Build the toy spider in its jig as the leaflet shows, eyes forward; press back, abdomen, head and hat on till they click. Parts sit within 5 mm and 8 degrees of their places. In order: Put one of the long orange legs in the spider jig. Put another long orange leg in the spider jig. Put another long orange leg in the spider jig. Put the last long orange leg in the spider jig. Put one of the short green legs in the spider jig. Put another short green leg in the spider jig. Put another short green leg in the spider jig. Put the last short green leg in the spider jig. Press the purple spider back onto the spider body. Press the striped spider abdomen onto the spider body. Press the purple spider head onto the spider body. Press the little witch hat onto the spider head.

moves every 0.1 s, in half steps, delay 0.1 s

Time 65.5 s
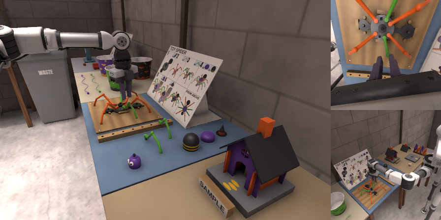C527 R460584437502600501568498573017e378524396

R563484388496512500500
R564498386494514499500
R563502384495514498500
R563502384495514498500
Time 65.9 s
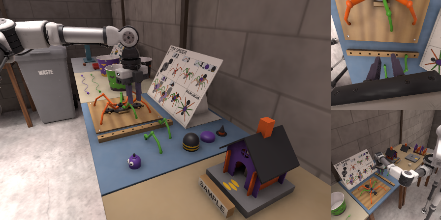C527 R473581413502600497575500566026e383520397

R561510389495510498500
R555520402496508498500
R535534437
R517542472e517524512
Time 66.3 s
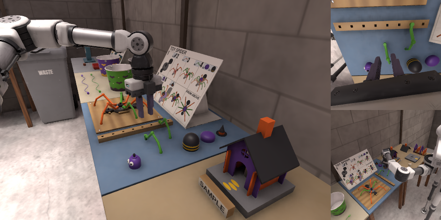C527 R485583390503600495580501560026e393518399

R505530494e505524509
R500512500498500499500e498512504
Re496500500
hold
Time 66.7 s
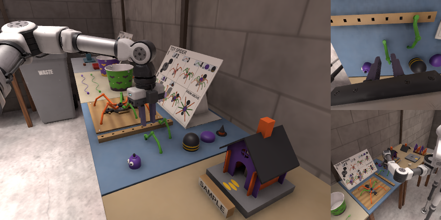C527 R486589389503600494580501561026e395522401

R502502501
R503520499
R503540497498498499500
R503558497
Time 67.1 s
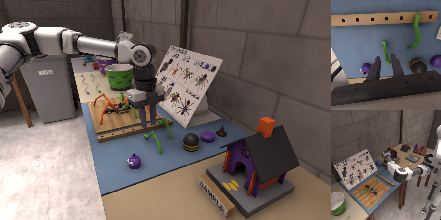C527 R486591389503600494580501561026e395522401

R503564497
R502554496
R502536496
R501516498
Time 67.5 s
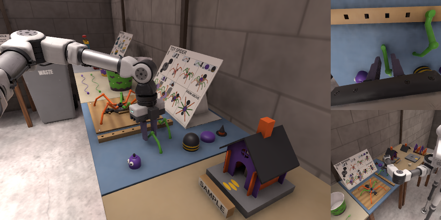C527 R487604388503600493579501561026e397528403

R500504500
hold
hold
R500500500500500500474
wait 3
